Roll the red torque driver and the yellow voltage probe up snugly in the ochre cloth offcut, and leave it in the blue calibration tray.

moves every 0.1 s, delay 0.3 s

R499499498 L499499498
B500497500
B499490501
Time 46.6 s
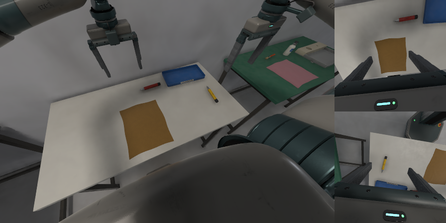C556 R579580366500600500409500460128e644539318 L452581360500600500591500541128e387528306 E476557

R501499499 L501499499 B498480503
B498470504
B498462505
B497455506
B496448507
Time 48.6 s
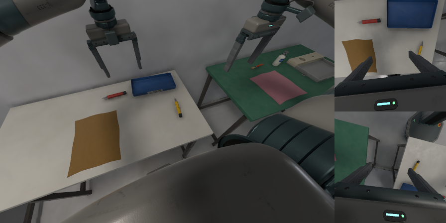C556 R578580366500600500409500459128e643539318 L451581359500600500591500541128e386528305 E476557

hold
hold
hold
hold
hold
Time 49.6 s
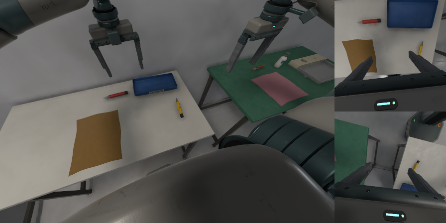C556 R586580361500600500406500465128e648539310 L459582362500600500594500535128e392528312 E479556

E631480
E620481
E595485
R499499499 E559491
L499499499
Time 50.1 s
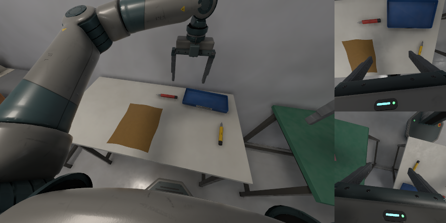C550 R645581276500600500405500532128e660541197 L547583358500600500595500468128e463530361 E519550

hold
hold
hold
hold
hold
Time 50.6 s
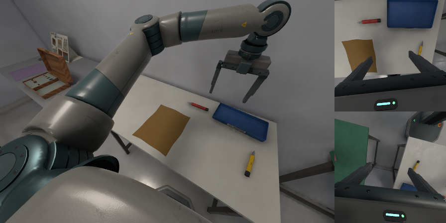C548 R650582254500600500411500546128e653541174 L565583349500600500589500454128e482530365 E527549

R486516512500502500490 L496516514500488500490
R475533524500503500481 L495533529500476500481
R466545534500504500500 L493545541500468500500
R464548537500505500490 L493547544500466499490
R463548536501505500500e506474539 L493547542500466499500
R463549534501505500490 L493547541501466500490
R463548534502505500500 L494546541501466500500
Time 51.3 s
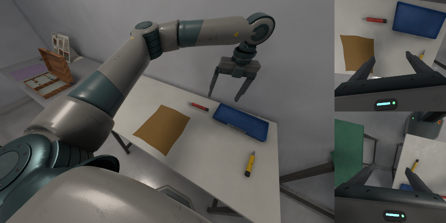C548 R640595264500600499413501550099e655535181 L563597361500600499599500486099e479538367 E527549

R463549535502505501490 L493547541501466500491
R464549536501505501500e503488567 L493547542501465499500
R463549536501505501491e500491572 L493547543501465499490
R463548536501505500500 L493546542501466499500
R463548536502505500490 L493546542501466500490
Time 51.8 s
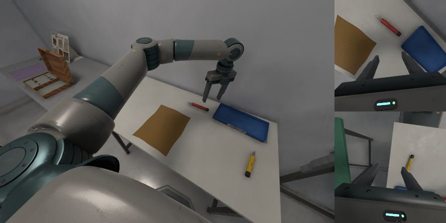C548 R625618280500600499418501557079e657526206 L561618380499600499592501539080e477550369 E527549

R464548535502504500500 L494546541501467500500
R466546533502504501500e493530563 L494543538501468500500
R475532523501503501500e496529541 L496530526501478499500
R486516512 L497514513
L499502503502497499500
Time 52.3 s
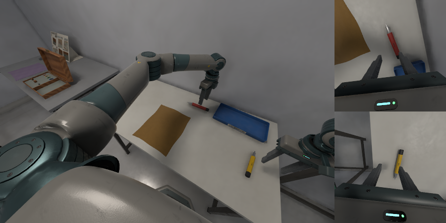C548 R611637293501600499421501562060e655529238 L559638396499600499564501577060e480562367 E527549

hold
L499498499501500500500
hold
hold
hold
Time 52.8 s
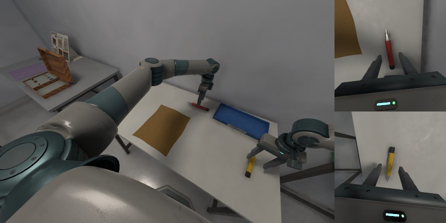C548 R606643298500600500423500563060e655534242 L558643402500600500551500586060e481564367 E527549

hold
R498498499 L498498498
R498497499 L497497498
R498498499
L498498499
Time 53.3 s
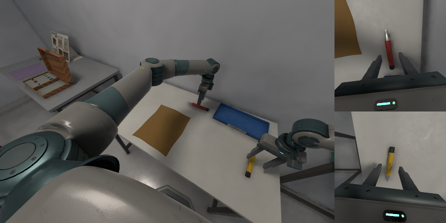C548 R606643298500600500423500563060e654534242 L558644402500600500552500586060e481564367 E527549

hold
hold
R500509499e502514501 L499510499
R500520499e504526501 L499520499500499500500
R501526499e505535499 L499526498
R501524500e503533500 L499524499
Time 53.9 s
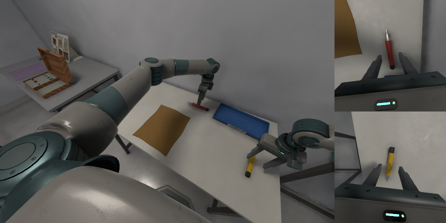C548 R606644298500600500423500563060e655535242 L558644401500600500552500586060e481564367 E527549

R500521500501500499500e502526501 L498521499
R499517499 L498517499500500499500
R498511499 L498511499
hold
R499500500
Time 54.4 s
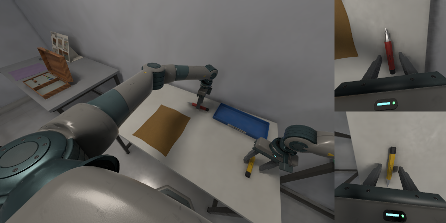C548 R607654298500600500423500563060e656547241 L558654401499600500551500586060e482570365 E527549

hold
R499499500500500500460 L499499499500500500460
R499499499500500500460 L499499499500500500460
R499499499500500500460 L499499499500500500460
R499499499500500500472 L498499499500500500490
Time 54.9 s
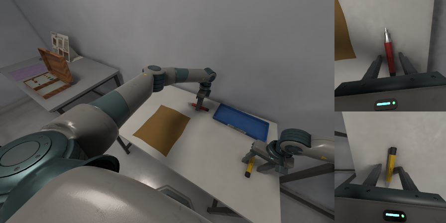C548 R607657298500600500423500563060e656549242 L558657401500600500551500586058e482572365 E527549

L498499499500500500490
L498499499500500500490
hold
hold
hold
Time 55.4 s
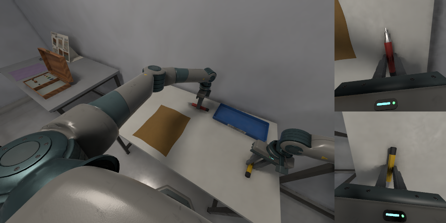C548 R607657298500600500423500563019e656549241 L558657401500600500551500586023e482572365 E527549

hold
L498499500
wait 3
R498481500 L498482499
R497464500 L498466499
R492454504500504500500 L493454496
R484457508499510500500e495477510 L486456490
R471470518499520500500e489483530 L469469479
R459483527499529500500e482490548 L454484470499501500500
R451494532500534500500e477497557 L443495464
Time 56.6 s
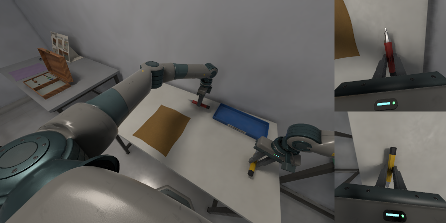C548 R605645299500600501424500566019e656542240 L557646401500600500551500586023e477564368 E527549

R448499533500536500500 L439501460
R448501533501537500500 L438502458
R449501532501537500500 L439503457499501501500e439500500
R449502532501537500500 L439503458e441500497
R449501532501537500500 L439503458499501501500e444498495
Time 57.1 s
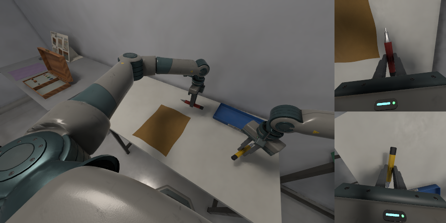C548 R588639311501600499462501592019e646539264 L537639387501600501552499586023e449561372 E527549

R449502532500537501500e461509547 L439504458498501501500
R449501533501537501500e461508543 L441505459
R450501533501537500500e458507542 L448512464499501500500
R452502530501535500500e458509538 L458520470499501500500
R467501521501524500500 L474517480
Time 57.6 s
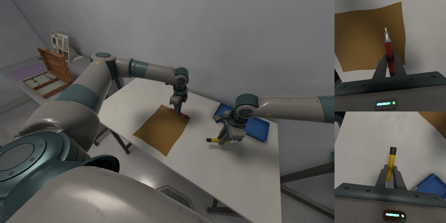C548 R563640328501600499524501597019e630542286 L507641367500600501553499585023e423560370 E527549

hold
L498501496
hold
hold
R499499499500500500500
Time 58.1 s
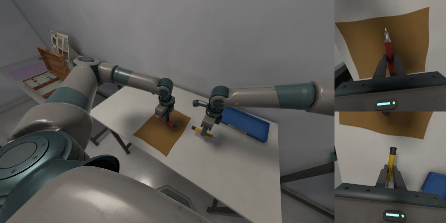C548 R550641336501600500554500584019e619544296 L496648359501600500554500584023e413563366 E527549

hold
hold
L501499499
hold
hold
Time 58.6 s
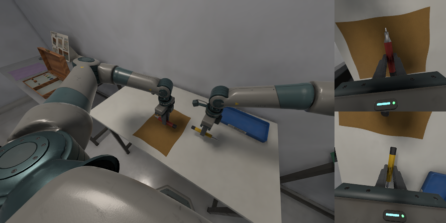C548 R550641336500600500554500584019e618544296 L496648359501600500554500584023e413563366 E527549

hold
hold
L501508498
L502516498
L502521498501501501500
L501519499
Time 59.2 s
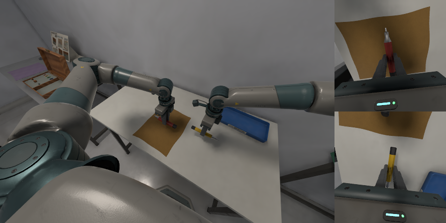C548 R550641336500600500554500584019e618544296 L496648359501600500554500584023e413564366 E527549

L500512498
L500505498500500500510
R500498498 L500500498500500500507
hold
hold
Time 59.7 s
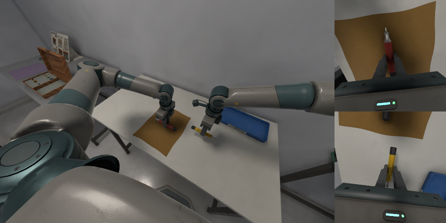C548 R550641336500600500554500584019e618544296 L496656359500600500554500584030e415568366 E527549

L501496499
L500482499
L498467502
L489464515
R497499500 L479471529
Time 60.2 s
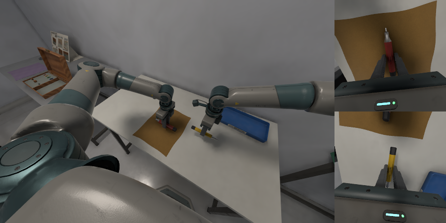C548 R550641336500600500554500584019e618544296 L496654359500600500554500584030e414567366 E527549

R482500511 L470483543
R465500522 L465490550
R452501530 L463495554
R448501533 L462497554500500500497
R447500533 L463497554e483495492
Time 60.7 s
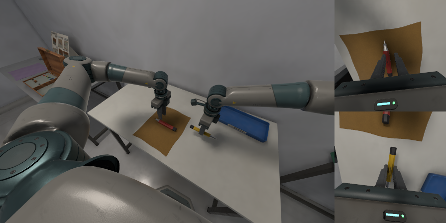C548 R542641341500600499554501584019e613545300 L485643376500600500554500584030e404561364 E527549

R448499532 L463496553e488494494
R449500532 L463495554
R448500532 L463496554
R448500532 L463497554
R449501532 L464497551
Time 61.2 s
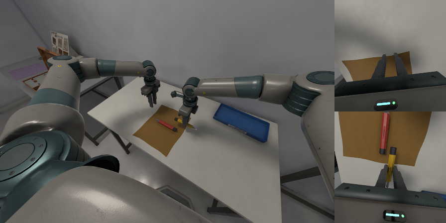C548 R519642356501600499554501584019e590549312 L469642400500600499555501584027e396559359 E527549

R454508529502500501500 L475497534
R462516524 L488497516
R476523514
R490527506
R499526501
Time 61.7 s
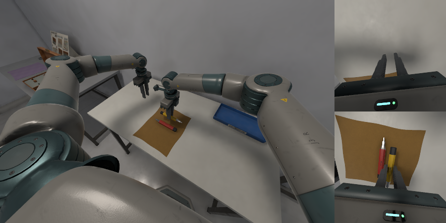C549 R500645368500600499554501584019e565556317 L458642416500600499555501584027e397559359 E527549

R501522499
R500513498
R500505498500500500510
R500501499500500500508
R501499499
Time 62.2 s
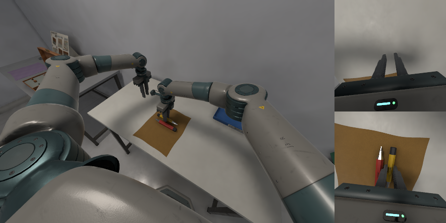C548 R497656370500600500554500584019e560563317 L458641417500600500555500584027e396559359 E527549

hold
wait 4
R501499498
R502499498 L502498498
R502499498
hold
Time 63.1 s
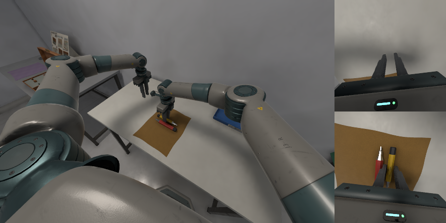C548 R497656370500600500554500584027e560564317 L458642417500600500554500584027e396559359 E527549

hold
hold
R500484498 L515500493500499499500
R502470498 L530502488499499498500
R510463499501499500500 L542503485499500497500
R522468500501500501500 L544503484498500497500e523503511
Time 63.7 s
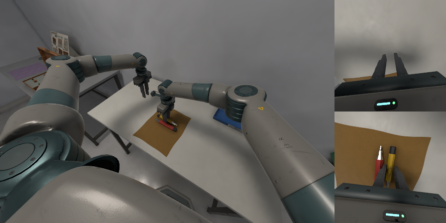C548 R497655370500600500554500584027e560563317 L459642416500600500554500584027e397559359 E527549

R536482502502500502500e532486498 L544503484498500497500
R546495504502500503500 L543504484498500497500
R553503504502500503500 L540507485499500497500
R555506504502500503500 L535510486499500497500
R555508504502500503500 L529514487
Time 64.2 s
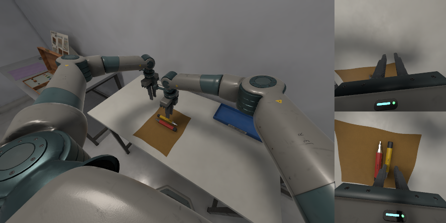C548 R508644372498600502554499584027e572554316 L478643410504600497554500584027e406559364 E527549

R551511506502500503500 L524516488499500498500
R541518509 L517519490
R528523511 L512520493
R515518508 L506514495
R506510503500500500500 L502507497
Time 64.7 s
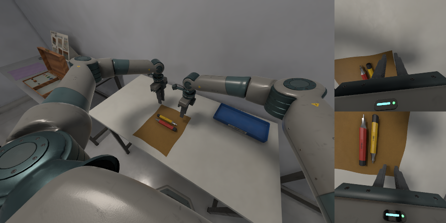C548 R531649375493600505554499584027e591557311 L490650405507600496554500584027e413564366 E527549

hold
hold
hold
L501499499
R500501499 L501501499
